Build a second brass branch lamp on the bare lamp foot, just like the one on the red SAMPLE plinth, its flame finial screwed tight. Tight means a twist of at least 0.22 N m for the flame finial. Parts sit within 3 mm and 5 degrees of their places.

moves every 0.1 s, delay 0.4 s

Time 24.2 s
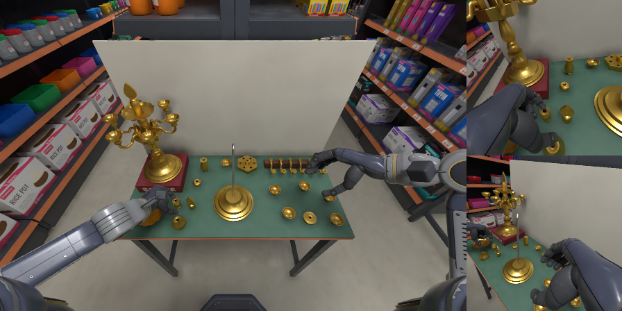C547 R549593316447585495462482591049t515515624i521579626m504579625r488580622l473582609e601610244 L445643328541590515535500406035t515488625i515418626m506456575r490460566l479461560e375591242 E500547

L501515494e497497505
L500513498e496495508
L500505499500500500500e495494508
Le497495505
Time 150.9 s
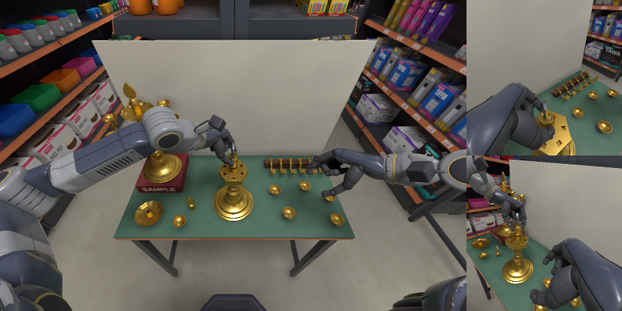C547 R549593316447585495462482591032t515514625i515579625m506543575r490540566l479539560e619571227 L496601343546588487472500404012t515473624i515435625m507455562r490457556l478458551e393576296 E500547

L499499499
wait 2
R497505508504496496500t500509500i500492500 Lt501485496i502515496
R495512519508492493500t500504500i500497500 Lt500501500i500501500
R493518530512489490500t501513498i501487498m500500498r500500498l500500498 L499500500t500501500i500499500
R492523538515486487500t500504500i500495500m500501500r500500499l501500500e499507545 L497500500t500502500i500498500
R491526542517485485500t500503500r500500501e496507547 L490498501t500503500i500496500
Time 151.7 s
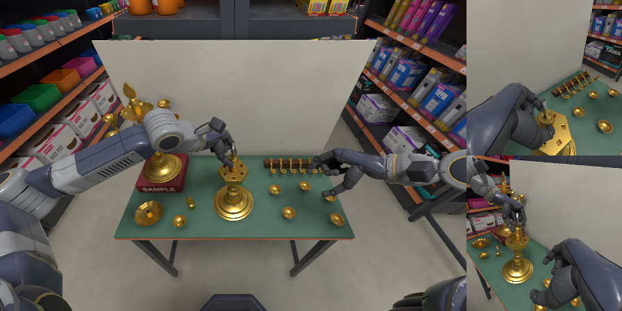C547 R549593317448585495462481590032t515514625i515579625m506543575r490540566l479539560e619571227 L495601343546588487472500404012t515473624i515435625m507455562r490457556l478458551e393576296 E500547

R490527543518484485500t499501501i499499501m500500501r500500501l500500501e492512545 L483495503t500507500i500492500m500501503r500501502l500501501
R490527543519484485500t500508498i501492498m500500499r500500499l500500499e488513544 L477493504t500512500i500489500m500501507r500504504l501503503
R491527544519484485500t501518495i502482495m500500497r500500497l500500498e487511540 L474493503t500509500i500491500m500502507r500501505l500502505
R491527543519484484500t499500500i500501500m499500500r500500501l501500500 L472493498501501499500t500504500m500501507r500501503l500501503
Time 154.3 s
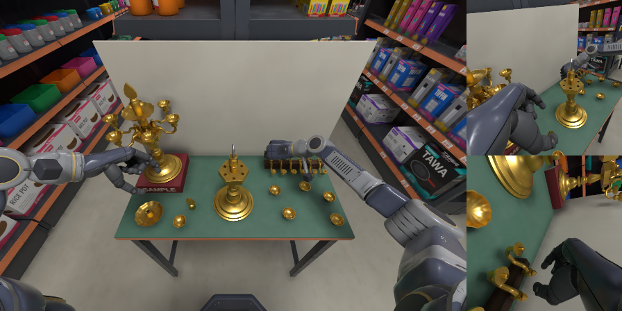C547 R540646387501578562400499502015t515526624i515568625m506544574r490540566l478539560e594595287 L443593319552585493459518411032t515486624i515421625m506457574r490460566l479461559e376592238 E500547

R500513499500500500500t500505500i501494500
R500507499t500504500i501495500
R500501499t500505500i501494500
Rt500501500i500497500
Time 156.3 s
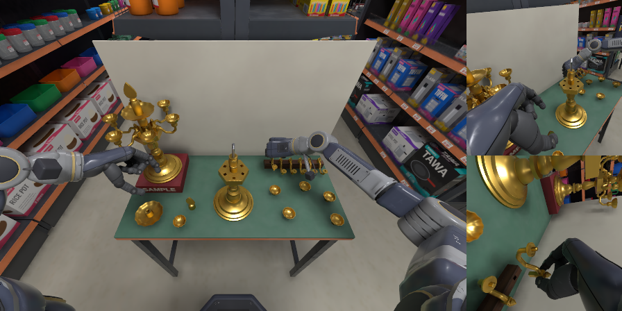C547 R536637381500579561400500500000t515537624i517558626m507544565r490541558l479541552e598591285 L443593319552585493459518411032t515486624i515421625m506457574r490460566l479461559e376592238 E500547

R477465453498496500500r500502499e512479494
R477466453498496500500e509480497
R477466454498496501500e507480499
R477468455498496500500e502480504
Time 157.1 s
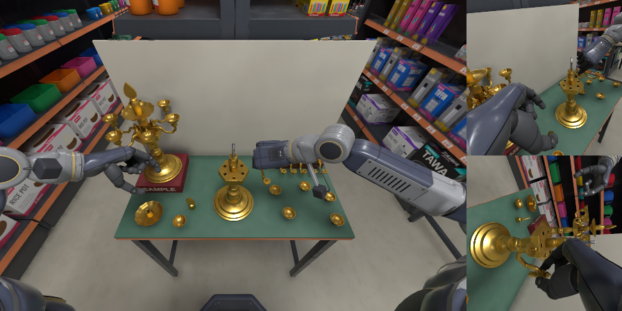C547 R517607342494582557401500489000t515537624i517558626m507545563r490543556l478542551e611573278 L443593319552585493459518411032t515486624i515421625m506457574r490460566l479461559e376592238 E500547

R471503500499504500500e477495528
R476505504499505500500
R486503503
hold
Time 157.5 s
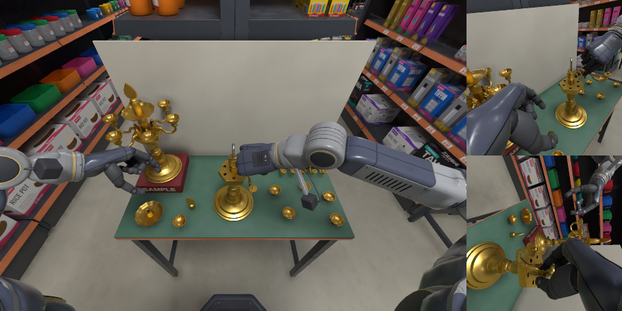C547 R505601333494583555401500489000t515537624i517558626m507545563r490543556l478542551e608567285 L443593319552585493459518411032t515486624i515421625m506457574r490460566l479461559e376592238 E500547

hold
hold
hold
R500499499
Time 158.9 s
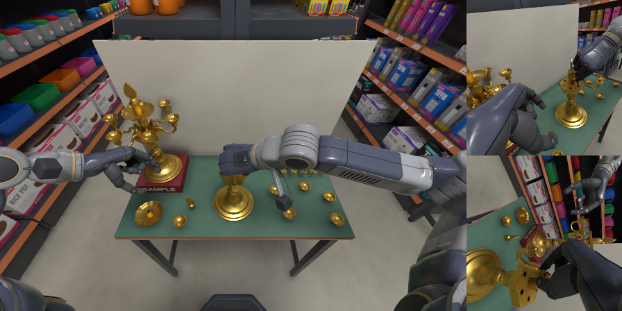C547 R496603334497584554400500494000t515537624i517558626m507545563r490543556l478542551e599566295 L443593319552585493459518411032t515486624i515421625m506457574r490460566l479461559e376592238 E500547

R501507499t505530486
R501507499
R500504499
R500502499
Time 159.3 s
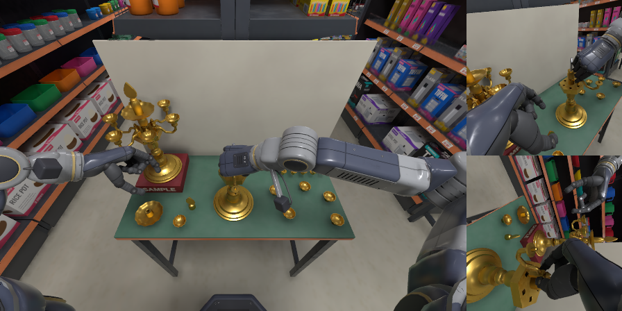C547 R496605334497584555400500495000t515537624i517558626m507545563r490543556l478542551e599566295 L443593319552585493459518411032t515486624i515421625m506457574r490460566l479461559e376592238 E500547

hold
hold
hold
R500503499
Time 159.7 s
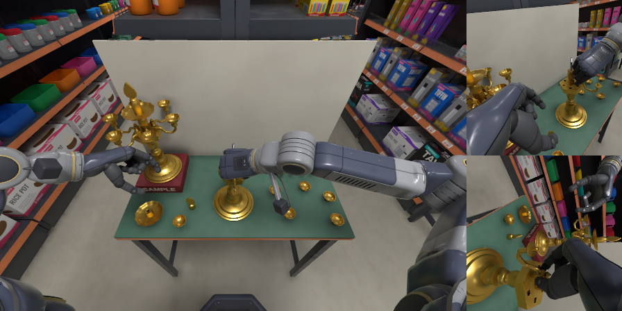C547 R496607334498584555400500495000t515537624i517558626m507545563r490543556l478542551e599568294 L443593319552585493459518411032t515486624i515421625m506457574r490460566l479461559e376592238 E500547

R500507499499501501500
R499505499499505501500
R497501499500509500500
R494500499500516500500
R491500499500521500500
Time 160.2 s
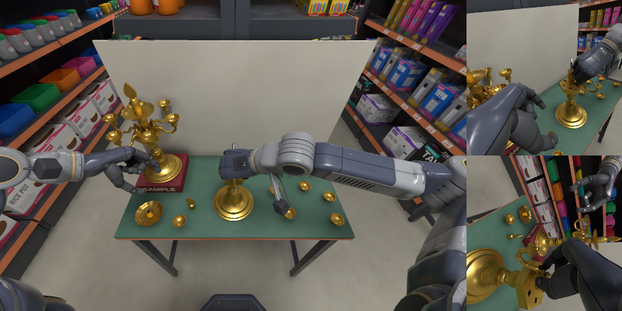C547 R496608334498584554400500495000t515536624i517558626m507545563r490543556l478542551e599569294 L443593319552585493459518411032t515486624i515421625m506457574r490460566l479461559e376592238 E500547

R490499501500524500500
R491499502501525500500e465504522 L500500499
R491499502501525500500e463502521
R492499503500525500500e461501519
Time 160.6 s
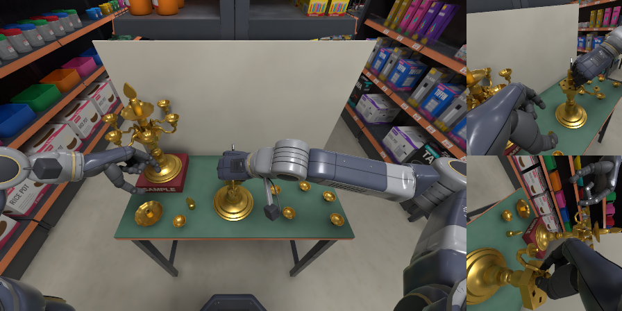C547 R495610335505584554400500509000t515536624i517558625m507545563r490543556l478542551e595572297 L443592319552585493459518411032t515486624i515421625m506457574r490460566l479461559e375592238 E500547

R492499504500524500500e459502516
R493499504501524500500e461500514
R494499505501525500500
R494499506500524500500
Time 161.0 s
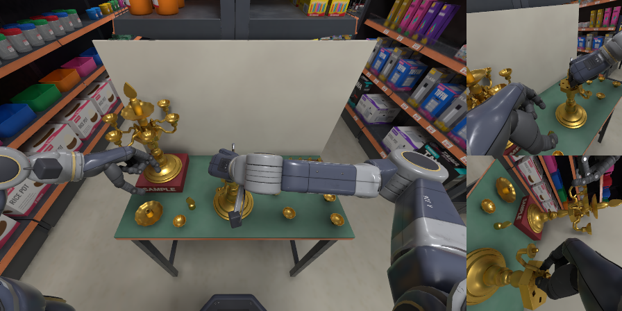C547 R493610335524584549410500544000t515536624i517557625m507545563r490543556l478542551e581575306 L443593319552585493459518411032t515486624i515421625m506457574r490460566l479461559e376592238 E500547

R496499504500519500500
R498499503501513500500t506530486
R499499501501507500500
hold
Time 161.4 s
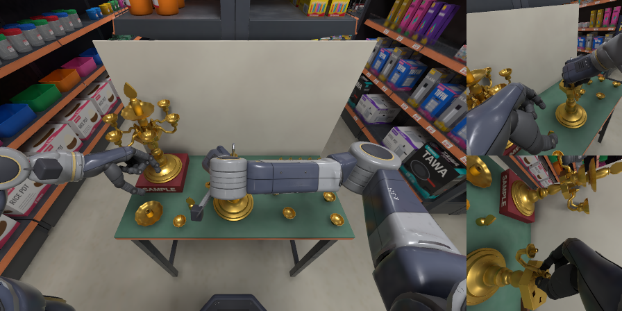C547 R490610337540584537432500574000t515536624i517557625m507545563r490543556l478542551e565575312 L443593319552585493459518411032t515486624i515421625m506457574r490460566l479461559e376592238 E500547

hold
hold
Rt503516495i502484494
Rt499500500i500499500
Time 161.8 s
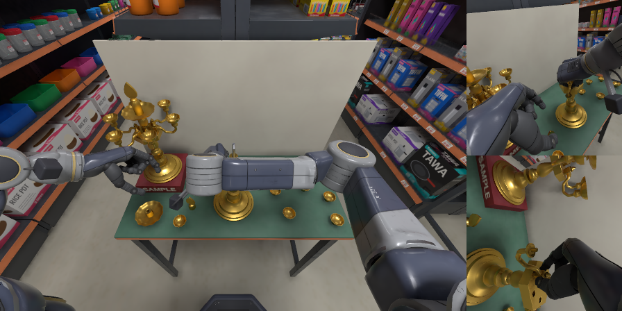C547 R489610339547584528449500586000t515536624i517557625m507545563r490543556l478542551e556575313 L443593319552585493459518411032t515486624i515421625m506457574r490460566l479461559e376592238 E500547

Rt500499500i500502500
Rt500498500i500503500
Rt501497499i500504499
Rt500493499i499507500m500500502r500499502l500499501
Rt500492499i499507500m500497504r500496503l501497503
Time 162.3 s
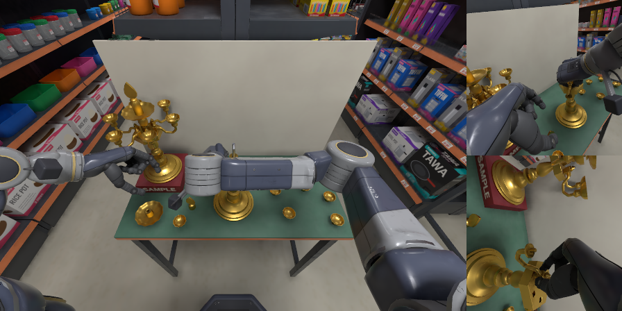C547 R489610339547584528449500586002t515535625i516558626m507545563r490543556l478542551e556575313 L443593319552585493459518411032t515486624i515421625m506457574r490460566l479461559e376592238 E500547

Rt500495500m500500505r500499505l501498505
Rm500498505r500499504
Rm500500506r500500506l500500502
Rm500500505r500499505l500500503
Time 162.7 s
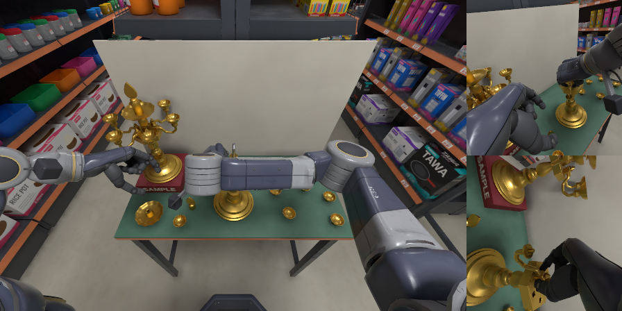C547 R489610339547584528449499586008t515531624i516563625m507545563r490543556l478541551e556575313 L443593319552585493459518411032t515486624i515421625m506457574r490460566l479461559e376592238 E500547

Rm500501504
Rr500500502l500500503
Rm500500502
R499495498
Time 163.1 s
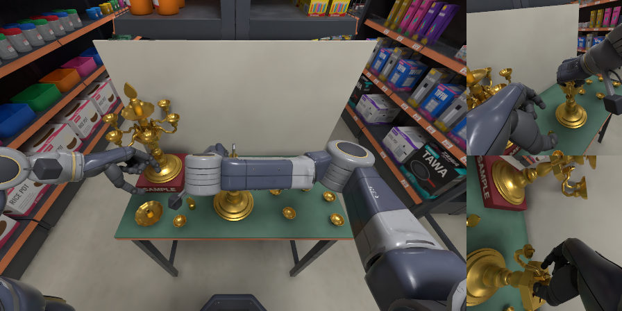C547 R489610339547584528449500586015t515526624i515568625m507543570r490541562l479539556e556575313 L443593319552585493459518411032t515486624i515421625m506457574r490460566l479461559e376592238 E500547

R495488495
R492483493
R491480492500499500500e488489503
R497478490499496500500e497486503
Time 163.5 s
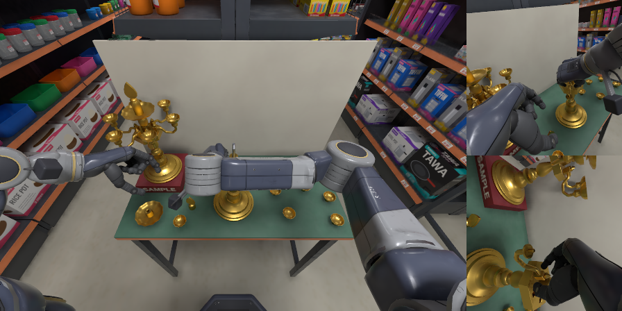C547 R489610339547584528449500586015t515526624i515568625m507544573r490540566l478539559e556575313 L443593319552585493459518411032t515486624i515421625m506457574r490460566l479461559e376592238 E500547

R505478488498494500500e506486502
R518478487496491500500e524478501
R532480486494487500500e546470497
R541485488493485500500e560482490
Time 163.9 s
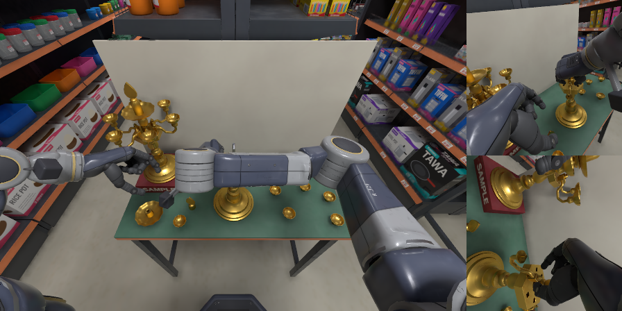C547 R486603336546584528449500586015t515526624i515568625m507543574r490540566l478539559e551572314 L443593319552585493459518411032t515486624i515421625m506457574r490460566l479461559e376592238 E500547

R545491494493485500500e562498481
R544498503494485500500e562511474
R542506512495486500500
R539515522497486500500e547533465
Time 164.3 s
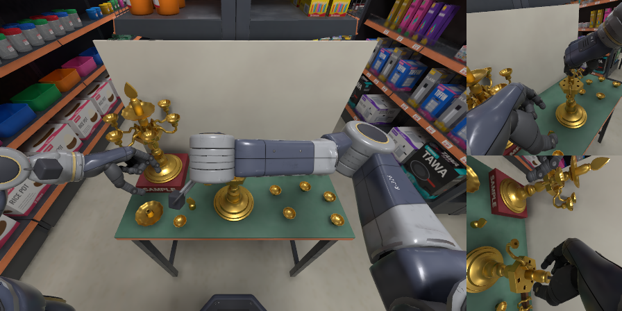C547 R493594331542586530437504578015t515526624i515568625m507543574r490540566l478539559e562562314 L443593319552585493459518411032t515486624i515421625m506457574r490460566l479461559e376592238 E500547

R537523532500485501500
R535530538502485502500
R532533541503486502500
R529535542504487502500
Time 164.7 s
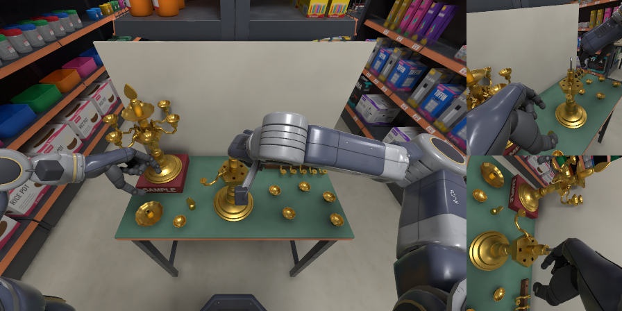C547 R511594332536588531421511561015t515526624i515568625m507543574r490540566l478539559e588566303 L443593319552585493459518411032t515486624i515421625m506457574r490460566l479461559e376592238 E500547

R528537543505487502500
R528537542505486502500
R529536542505486502500
R530535543504486502500
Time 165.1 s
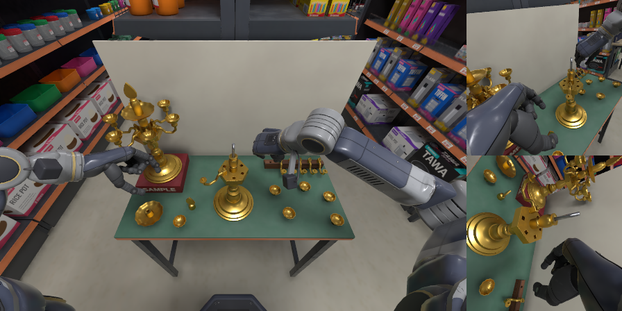C547 R525606348526589539410508542015t515526624i515568625m507543574r490540566l478539559e602581287 L443593319552585493459518411032t515486624i515421625m506457574r490460566l479461559e376592238 E500547

R529535543504486501500
R525534538504487501500
R519533529504489501500
R512531517503492501500e484506512
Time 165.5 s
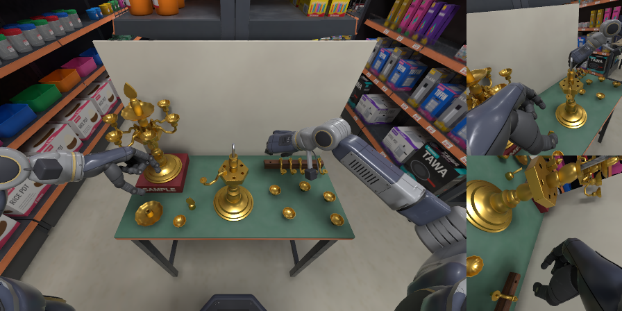C547 R538622368514586548403503524015t515526624i515568625m507543574r490540566l478539559e603590280 L443593319552585493459518411032t515486624i515421625m506457574r490460566l479461559e376592238 E500547

R506529507502496500500
R503520501501498499500
R501509499
R500501499
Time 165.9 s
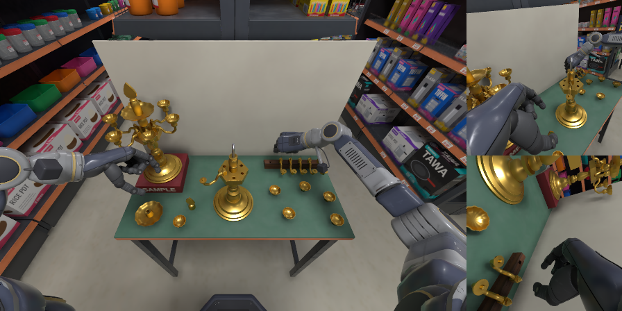C547 R548637384502584554400499505015t515526624i515568625m507543574r490540566l478539559e595595285 L443593319552585493459518411032t515486624i515421625m506457574r490460566l479461559e376592238 E500547

hold
hold
R500507499t500504500i500495500
R499515499499501500500
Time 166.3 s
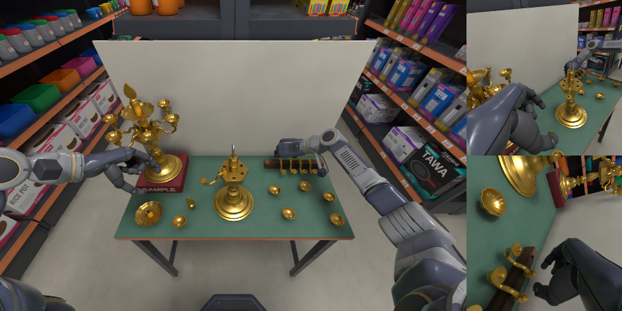C547 R550646387500584555400499500015t515526624i515568625m507543574r490540566l478539559e592597287 L443593319552585493459518411032t515486624i515421625m506457574r490460566l479461559e376592238 E500547

R498516499t500504500i500495500
R499512499t500504500i500495500
R500506499i501495500
Rt500503500i501495500
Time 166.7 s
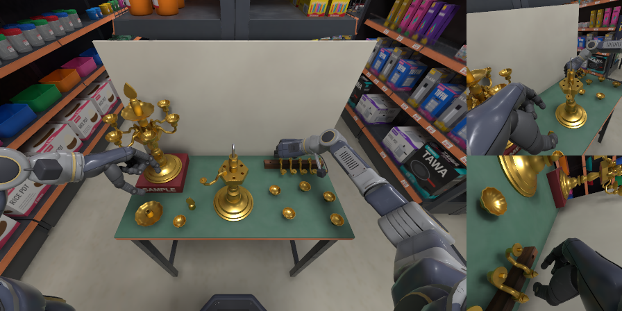C547 R550648387500583555400500500014t515526624i515567625m507543574r490540566l478539559e591598287 L443593319552585493459518411032t515486624i515421625m506457574r490460566l479461559e376592238 E500547

Rt500501500i501494500
Rt500499500i500495500
Rt500505499i500495498
R501500499t501517494i502485493m500500498r500500498l501500499
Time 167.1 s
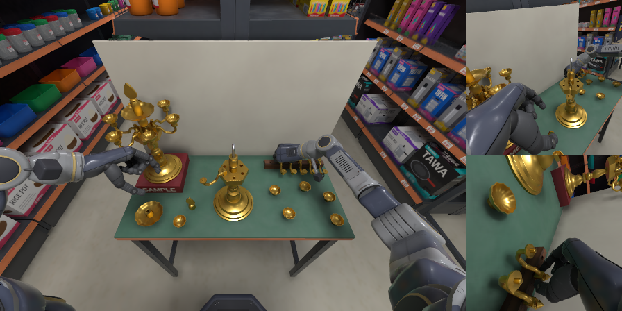C547 R549653387500584554400500501006t515531624i516560626m507543574r490540566l478539559e589600287 L443593319552585493459518411032t515486624i515421625m506457574r490460566l479461559e376592238 E500547

R501500499t503528489i505476487m500500497r500500497l501500497
Rt504530487i506472485m500500497
R500497498t503529488m500500497r500500497
R500488498m500500497r500500497l501501498
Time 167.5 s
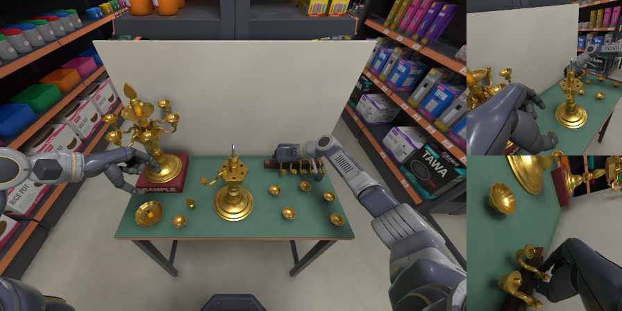C547 R549653387500584554400500501004t515531624i516556626m507543574r490540566l478539559e589600287 L443593319552585493459518411032t515486624i515421625m506457574r490460566l479461559e376592238 E500547

R500478497m500500497l501501498
R499470494t503529487m500500497r500500497l500501498e512489499
R496469490500499500500e513488498
R489469481499499500500m500500497r500501497l500500498e514492493
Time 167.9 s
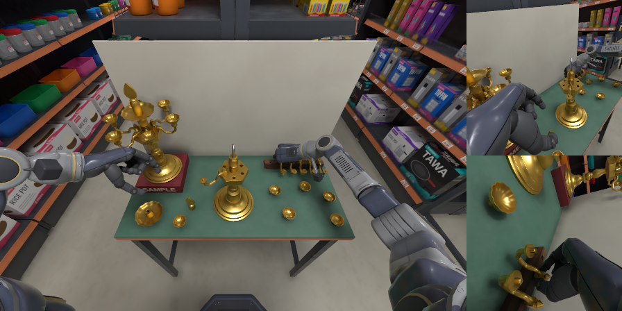C547 R549653387500584554400500501001t515534624i516555625m507544571r490540563l479539556e589600287 L443593319552585493459518411032t515486624i515421625m506457574r490460566l479461559e376592237 E500547

R481470471499498500500e515496488
R475470461498498500500m500500497l500501498e516496485
R471468454498498500500m500500497r499501498e515495486
R468467452498497500500e513493489
